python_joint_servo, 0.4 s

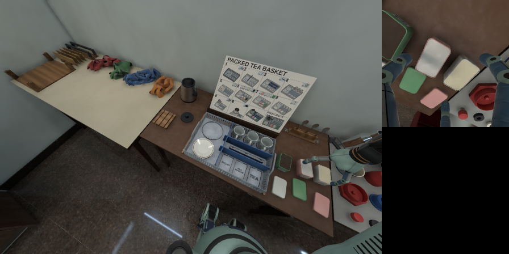R joints 25 35 93 5 45 53, 470 -228 88, -1 1 -100, 14 -99 -1, 127, tips 0 -71 147, 62 36 147, -62 36 147. Torso joints 263. Base. Head 28 58. Camera 35 242 698, 47 25 -85, 48 -88 0
arm.servo_j([0.439, 0.604, 1.622, 0.096, 0.791, 0.930])
arm.gripper.move(0.127)
arm.move_thumb(0.000, -0.071, 0.147)
arm.move_index(0.062, 0.036, 0.147)
arm.move_middle(-0.062, 0.036, 0.147)
torso.move(0.263)
base.move(0.000, 0.000, 0.000)
head.move(0.495, 1.007)

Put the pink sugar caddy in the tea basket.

arm.servo_j([0.437, 0.608, 1.627, 0.092, 0.775, 0.932])
arm.move_index(0.062, 0.035, 0.147)
arm.move_middle(-0.062, 0.035, 0.147)
